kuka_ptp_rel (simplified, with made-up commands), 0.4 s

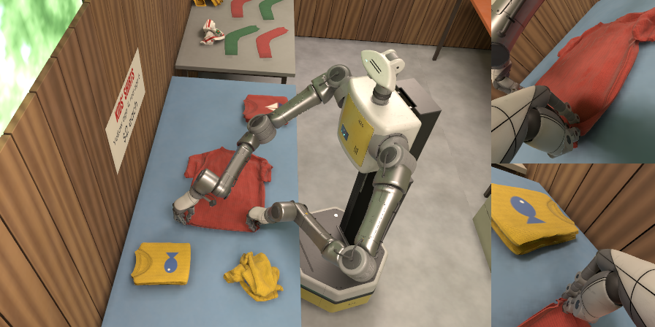R joints 61 10 -62 49 30 -54 54, 820 -9 22, 0 0 -100, 100 9 0, 0, tips 17 42 135, 25 55 136, 10 58 137, -11 51 132. L joints 44 52 -77 120 31 -47 39, 531 97 24, 0 0 -100, -64 77 0, 0, tips 20 -57 129, 27 -66 137, 5 -56 134, -11 -54 132. Torso joints 743. Base. Camera 946 1076 1590, -22 -63 -74, -96 29 4

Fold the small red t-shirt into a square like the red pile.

R: PTP_REL {A1 -0.20, A2 0.28, A3 0.08, A4 0.53, A5 -0.14, A6 -0.19, A7 0.06}
L: PTP_REL {A1 0.04, A2 -0.12, A3 0.00, A4 -0.04, A5 -0.01, A6 -0.07, A7 0.03}
